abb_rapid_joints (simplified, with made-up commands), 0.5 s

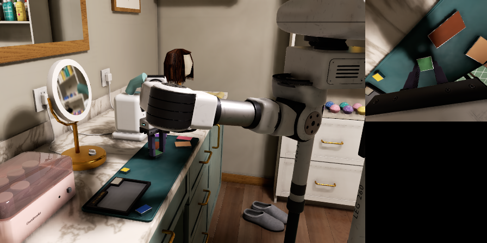R joints -26 101 90 119 80 85 136, 594 -235 31, 0 0 -100, -74 -67 0, 35. Torso joints 530. Camera 612 737 444, -10 -95 -30, -99 10 1
MoveAbsJ [-26.3,101.2,89.7,118.8,80.0,84.9,136.0], v10, fine, tool0;
g_MoveTo 34.5;
Set_torso [529.8];

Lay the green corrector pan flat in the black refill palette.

MoveAbsJ [-37.1,102.9,85.7,118.0,76.5,87.6,138.2], v200, fine, tool0;
g_MoveTo 31.8;
